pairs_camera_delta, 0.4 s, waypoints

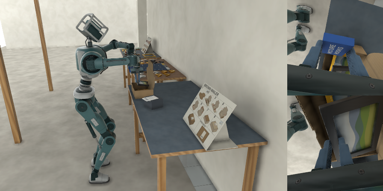R -54 -133 2173, 7 99 10, 98 -9 16, 16. L -120 -275 2322, 3 94 35, 98 -9 15, 49. Base. Camera 1567, -2 -94 -34

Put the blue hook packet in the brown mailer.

R: position x=+1 y=+47 z=+18 grip=-16 | L: position x=+0 y=+0 z=+0 grip=-6 | base forward=+0 left=+0 turn_left=+0.0
